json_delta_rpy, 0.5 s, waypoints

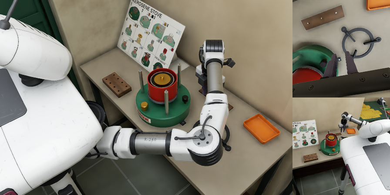R 733 -20 957, 0 0 -100, -2 -100 0, 22. Base. Camera 152 -546 1773, 34 59 -73, 82 -56 -8

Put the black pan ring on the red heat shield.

{"arm": {"position": {"x": 1.2, "y": -54.1, "z": -47.3}, "rotation": {"roll": -0.2, "pitch": 0.0, "yaw": 31.1}}, "base": {"forward": -0.2, "left": 0.2, "turn_left": 0.0}}
